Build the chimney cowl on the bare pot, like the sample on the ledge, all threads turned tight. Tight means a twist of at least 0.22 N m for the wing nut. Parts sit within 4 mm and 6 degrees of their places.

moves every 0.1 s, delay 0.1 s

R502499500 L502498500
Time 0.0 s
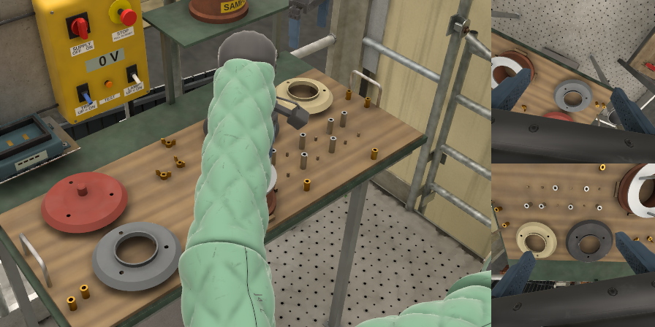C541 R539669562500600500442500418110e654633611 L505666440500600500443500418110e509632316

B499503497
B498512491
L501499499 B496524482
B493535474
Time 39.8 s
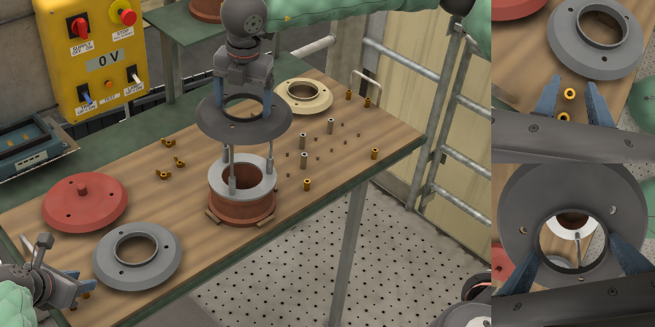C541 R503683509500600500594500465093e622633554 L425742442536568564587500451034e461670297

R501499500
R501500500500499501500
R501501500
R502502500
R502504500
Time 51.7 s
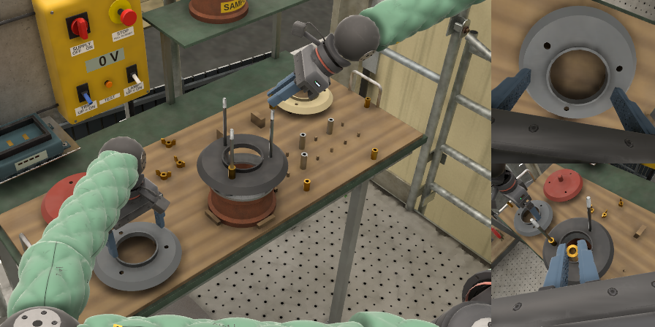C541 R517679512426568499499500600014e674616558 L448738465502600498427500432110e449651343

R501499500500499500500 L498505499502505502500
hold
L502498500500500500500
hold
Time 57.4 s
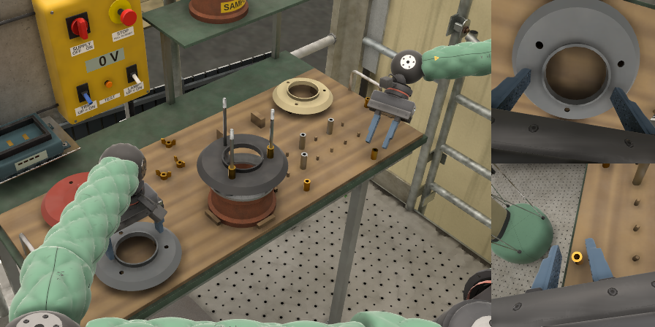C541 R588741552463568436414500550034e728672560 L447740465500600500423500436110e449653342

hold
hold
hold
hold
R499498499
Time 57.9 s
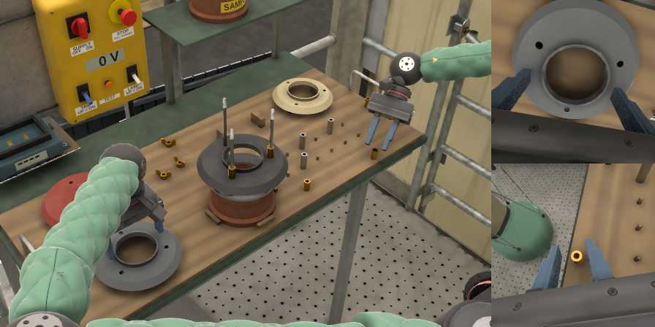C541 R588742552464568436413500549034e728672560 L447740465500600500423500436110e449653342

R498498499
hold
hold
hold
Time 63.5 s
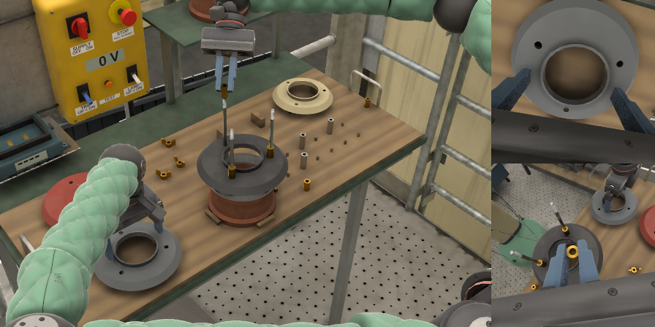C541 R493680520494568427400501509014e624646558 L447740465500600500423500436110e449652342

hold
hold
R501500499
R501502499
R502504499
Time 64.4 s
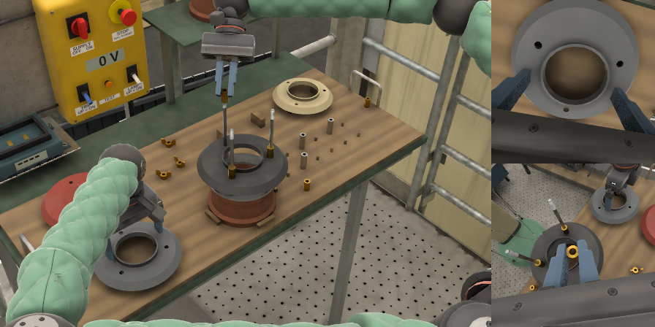C541 R493683520494568427400501509014e624647558 L447740465500600500423500436110e449652342

hold
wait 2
R501498499
hold
hold
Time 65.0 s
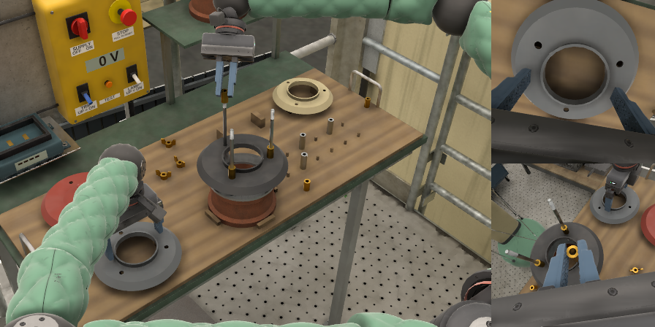C541 R493683520494568427400501509014e624647558 L447740465500600500423500436110e449652342

R502512499 L501503499
R502526499e491517500 L500507499
R501539499e491521500 L500508499
R501547500 L501505500500499500460
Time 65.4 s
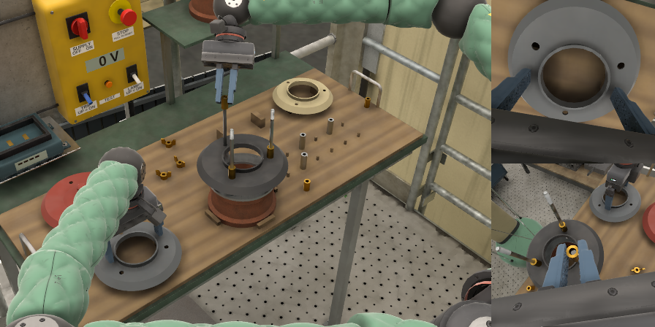C541 R493687520493568427400500509015e624650559 L447742464500600500423500436110e449653342

R501552499 L501504500500499500460
R502544499 L501499500500500500460
R502533499 L502497499500500501460
R502521499501500501517e491515498 L502497499500500501490
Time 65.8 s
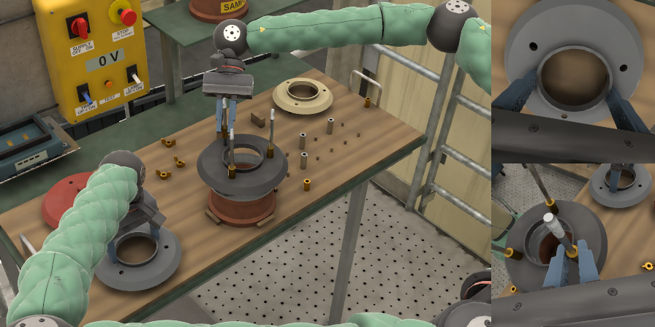C541 R493709520494568427400501509014e624660560 L447744465500600500424500435094e449654342

R502510499e491506497 L502497500500500500490
Re491505497 L501498500500500500490
hold
hold
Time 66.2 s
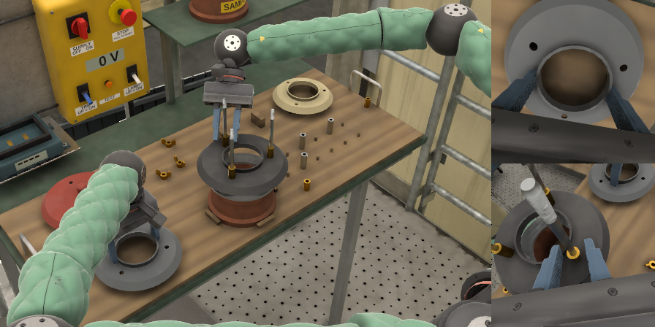C541 R493714520493569428400500509031e624662560 L447744464500600500424500435093e449654342

hold
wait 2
R502495512 L501484500
R504492525500501500500 L502469500
R510491536501506500500 L504454502e502486503
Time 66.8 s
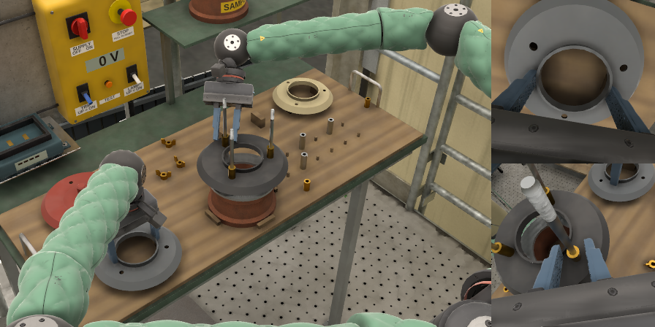C541 R493713521494569428400500509031e624662560 L447742464500600500424500435093e449653342

R517491541502512500500 L506446504e503481506
R527493542502516500500 L509443508e502483510
R534496539502518499500 L512444510e502483514
R538499537502518499500 L515446513e502481518
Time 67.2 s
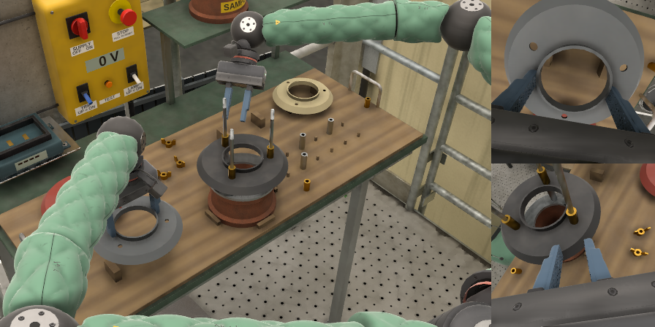C541 R499711538483570431403500524031e636660564 L449722466500600500424500435093e450646341

R540500535502518499503 L517447516e503479521
R541501533502518500500 L520450518e503480525
R543502532501517500500 L524452521e504479529
R543503531501517499500 L527456523e505478532
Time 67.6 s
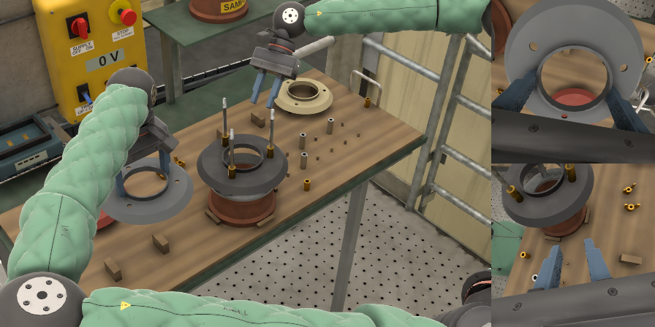C541 R514711552468572438411500546031e660657569 L454702472500600500424500435093e452637346

R543503531501517499500 L528460526e506478535
R544503530500517500500 L531463528
R546505530500517500500e547501497 L536467531
R545504529500516500500e544500495 L539475532
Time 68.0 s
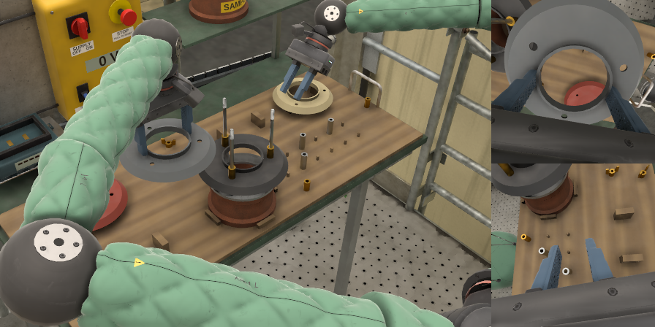C541 R534713567452573451428500570034e685656569 L467683484500600500424500435093e455627358

R544504528501516500500e541502494 L540481532
R545506528500516500500e543505492 L542489532
R545505528500516500500 L544495532
R546506527500516500500 L543502530e511495545
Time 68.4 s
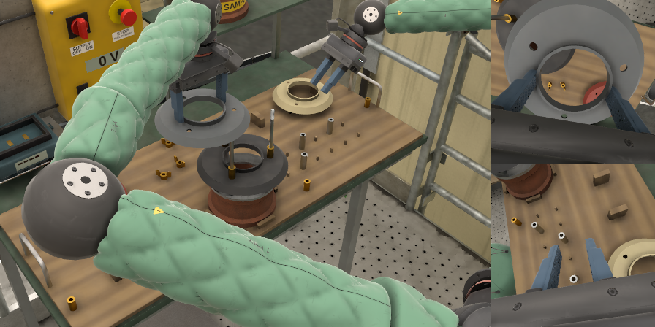C541 R553716580442573464447500585034e707655566 L485675499500600500424499435093e459619374

R545505526500516500500 L540506526e511496542
R545506525500516500500 L530507517e508500532
R545506524500516501500 L518508509e504504522
R547508524500516501500 L507512502e500508514
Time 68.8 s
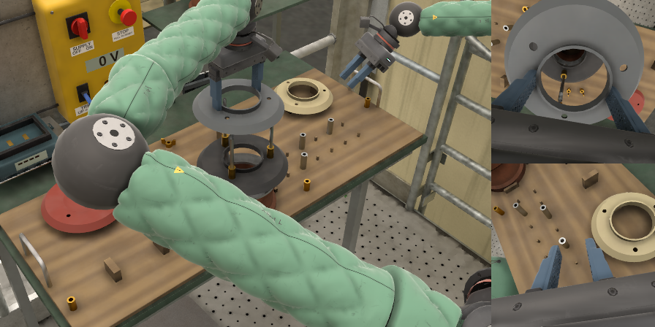C541 R570719590435573477466500594034e726658560 L500677509499600500424499435093e463616389

R547509524500515501500 L501514499e498510510
R547512523500515501500 L499510498e498508508
R545514521500515502500 Le500505508
R537517516500514502500 L500498499
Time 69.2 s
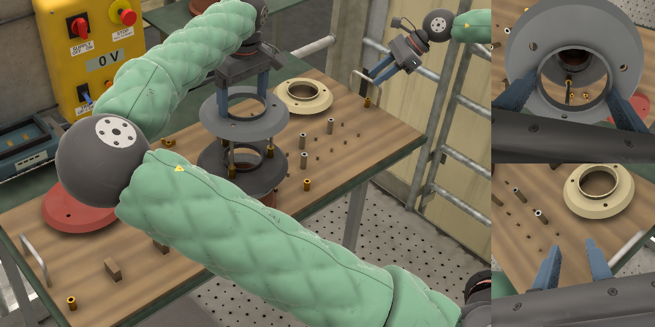C541 R593724603430571494492500600034e744662551 L503683511500600500424500435093e463618391

R526522511500512501500
R506526507500510501500
R490530505501510501500
R482525503501508501500
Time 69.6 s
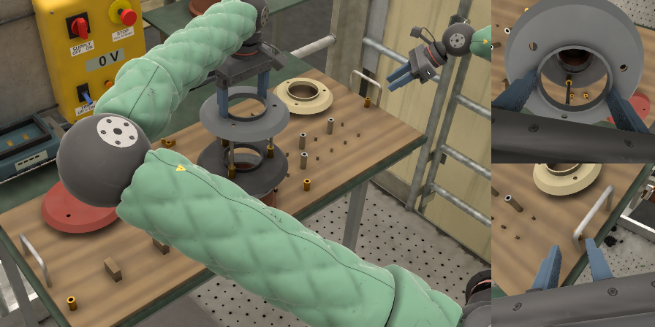C541 R604733608428569507510501600034e752667546 L503683511500600500424500435093e463618391

R483517502500506501500e476496515
R491508501
R497500499
R500498498501501500500
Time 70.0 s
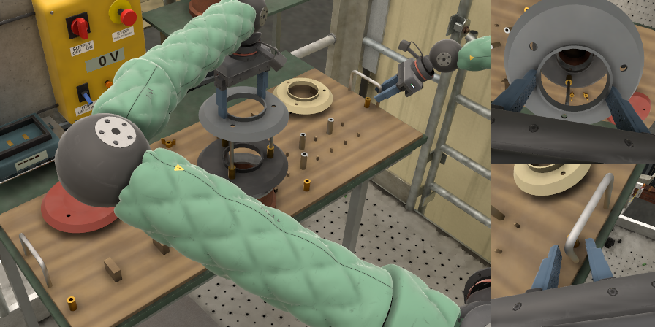C541 R597742610428568513519501598034e746666550 L503683512500600500424500435093e463618391

hold
hold
hold
hold
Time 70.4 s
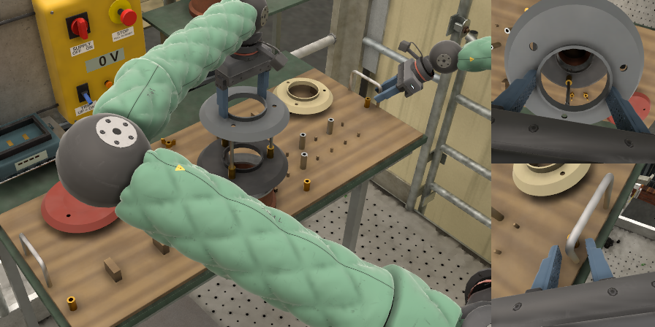C541 R597742610428568514520500598034e746665550 L503683511500600500424500435093e463618391

L500498498
R499497498 L499498497
hold
hold
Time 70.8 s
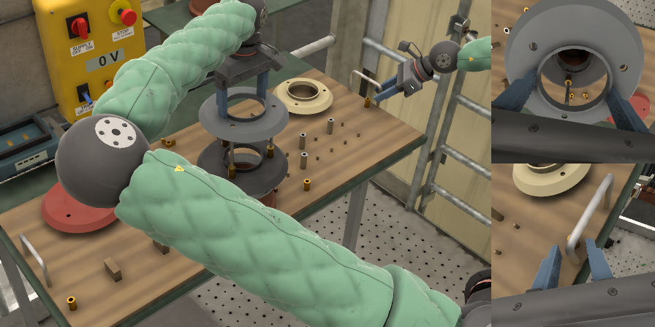C541 R597742610428568514520500598034e746665551 L503683511500600500424500435093e463618391

hold
L499499498
L499500498500501499500
L499501498
L499503498
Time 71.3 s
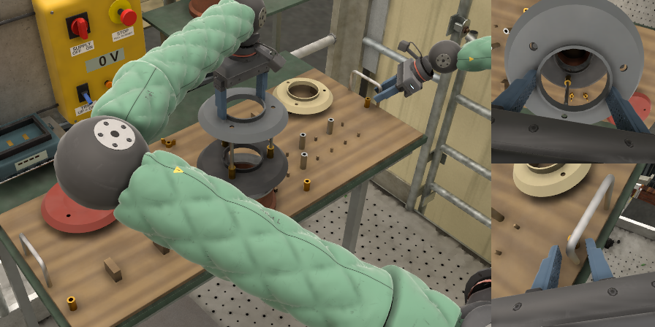C541 R597742610428568514520500598034e746665551 L502684511500600500423500436093e462619390

L500504498
L500504498
L500502499
hold
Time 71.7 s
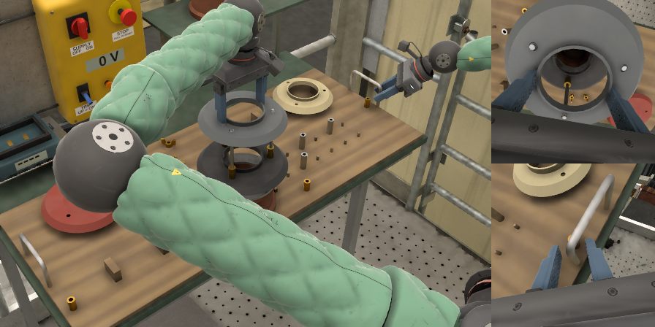C541 R597742610428568514520500598034e746665551 L502686511500600500423500436093e462620391

hold
L500498498
hold
L500500498
L500508498
L500519498e499509509
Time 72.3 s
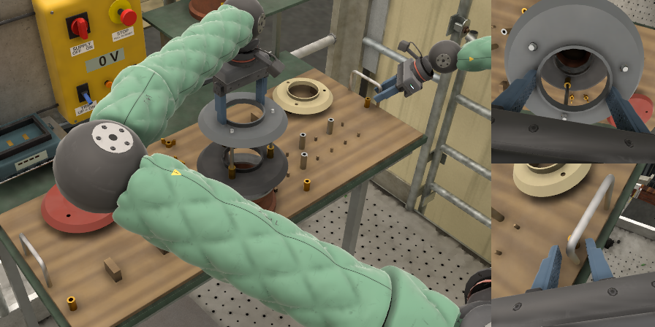C541 R597742610428568514520500598034e746665551 L502687511500600500423500436093e462620391

L500529499e498512510
L500534499
L500536499
L500532498
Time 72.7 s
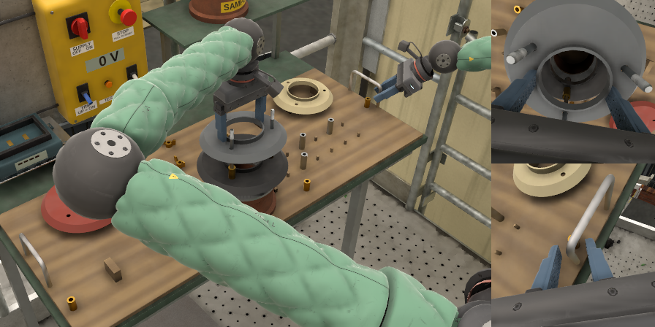C541 R597742610428568514520500598034e746665551 L502700511500600500423500436094e460625392

L500523498e498513509
L500514498501500500517e500507508
Le500505507
L500501498
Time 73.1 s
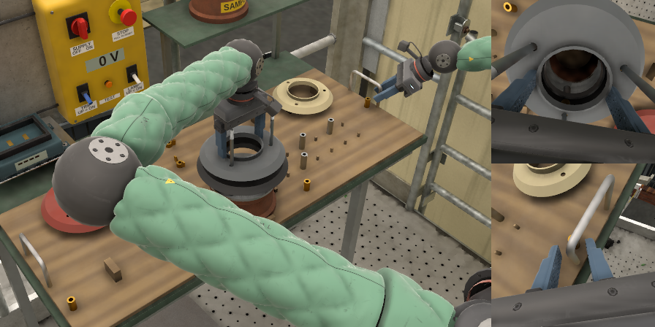C541 R597742610428568514520500598034e746665550 L502710511500600500423500436099e459629393

hold
L500500499
hold
hold
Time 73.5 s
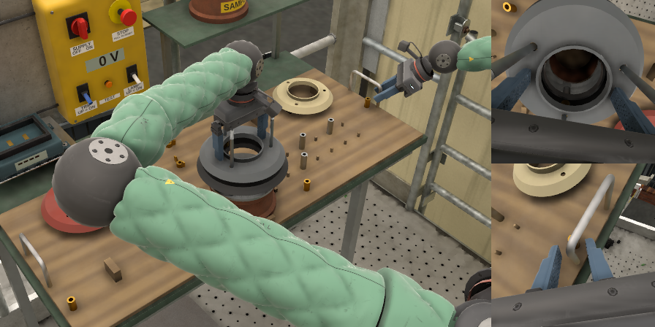C541 R597742610428568514520500598034e746665551 L502710511500600500423500436110e459630394

R501496498500499500500 L500497499
R509488497500496500500 L500488499
R517479495500492500500 L500478498
R520470494500489499500 L499478496500499500500
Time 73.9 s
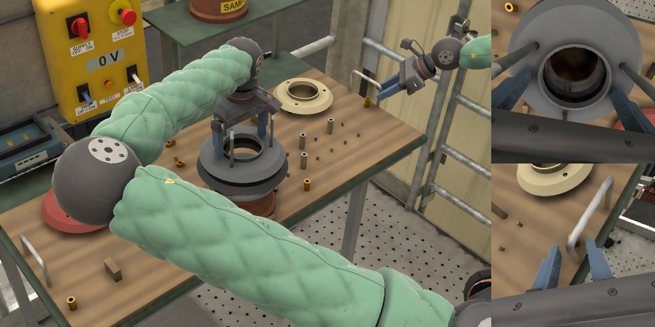C541 R600740610428568511516500599034e748666550 L502708511501600500423501436110e459629393

R515465494500488499500 L495483493499498499500
R499469493500488499500 L484491483497494497500e497501490
R483476490500487499500 L473496471495489495500e493505479
R467483482500485499500e468489520 L466500463494486494500e490509470
